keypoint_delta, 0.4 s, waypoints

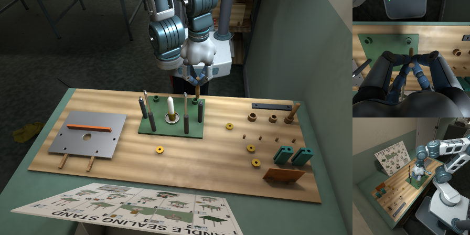R 47 483 546, 1 100 0, 61 -1 -79, 9, tips 0 -15 157, 15 0 157, 0 14 157, -13 0 157. Base. Camera 1500, -4 78 62, 100 6 0

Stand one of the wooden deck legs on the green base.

R358498537504500493492500508t500511494i484500491m500483490r517500490 B500500500
